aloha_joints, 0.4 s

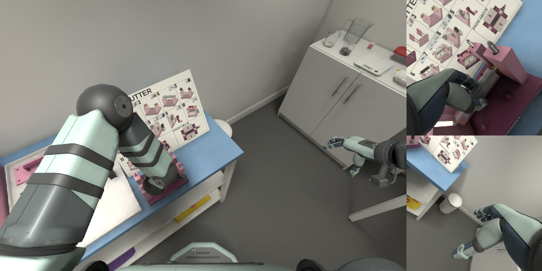R joints 139 105 58 119 71 1 -94, 389 -412 240, 2 -1 -100, 94 34 1, 81, tips 13 -10 103, 18 89 104, 4 90 105, -10 90 102. L joints 102 -5 23 116 51 39 53, 425 163 44, 2 -1 -100, -91 -42 -1, 23, tips 13 -18 104, 18 -54 106, 4 -53 106, -10 -52 102. Torso joints 840. Base. Head 0 55. Camera 126 -3 743, 58 0 -82, -1 -100 0
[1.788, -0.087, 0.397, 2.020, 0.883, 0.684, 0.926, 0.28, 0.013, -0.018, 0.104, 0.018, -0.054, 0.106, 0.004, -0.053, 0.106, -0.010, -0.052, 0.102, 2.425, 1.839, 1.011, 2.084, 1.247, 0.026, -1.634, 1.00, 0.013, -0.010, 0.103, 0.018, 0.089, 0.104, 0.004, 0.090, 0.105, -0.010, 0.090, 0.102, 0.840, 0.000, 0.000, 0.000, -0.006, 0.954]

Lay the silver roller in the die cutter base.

[1.789, -0.086, 0.397, 2.021, 0.881, 0.685, 0.924, 0.33, 0.013, -0.016, 0.104, 0.018, -0.056, 0.106, 0.004, -0.056, 0.106, -0.010, -0.054, 0.102, 2.425, 1.839, 1.011, 2.084, 1.247, 0.026, -1.634, 1.00, 0.013, -0.010, 0.103, 0.018, 0.089, 0.104, 0.004, 0.090, 0.105, -0.010, 0.090, 0.102, 0.840, 0.000, 0.000, 0.000, -0.006, 0.954]
